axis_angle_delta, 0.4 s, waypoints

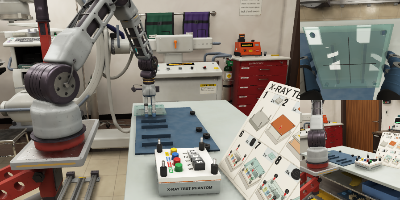R 603 427 17, 1 0 -100, 2 100 0, 126, tips 19 -90 135, 18 89 137, -18 88 137, -18 -90 136. Base. Camera 540 -774 405, 5 96 -26, 100 -6 -3

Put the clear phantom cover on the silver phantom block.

gripper: 12.6; thumb: 0.0 2.5 1.0; index: 0.0 -3.9 1.2; middle: 0.0 -4.0 1.2; ring: 0.0 4.0 1.2
base: 0.0 0.0 0.0
